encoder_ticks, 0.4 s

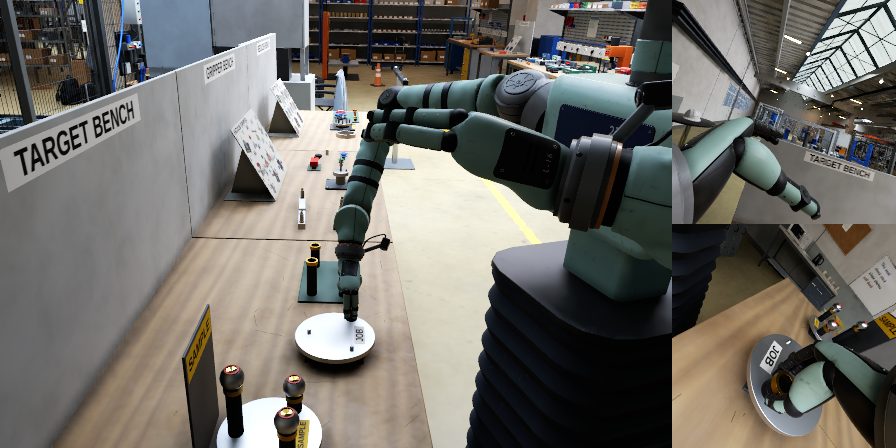R joints 55 72 -106 98 -36 13 88, 348 -296 55, -1 -1 -100, 43 90 -1, 18, tips 13 21 104, 20 52 105, 6 52 105. L joints 28 65 1 110 114 -39 53, 482 239 569, 19 -96 -23, -92 -10 -38, 81, tips 13 10 103, 18 -89 104, 3 -89 105. Torso joints 458. Base. Camera 678 619 672, -28 -88 -39, -96 29 2
2676,2869,847,3163,1639,2198,3048,18,13,21,104,20,52,105,6,52,105,2368,2783,2059,3301,3345,1601,2650,81,13,10,103,18,-89,104,3,-89,105,458,0,0,2048

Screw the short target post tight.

2668,2855,800,3342,2107,1524,3424,3,14,36,100,19,44,103,5,45,102,2369,2782,2057,3299,3345,1601,2650,81,13,10,103,18,-89,104,3,-89,105,458,0,0,2048
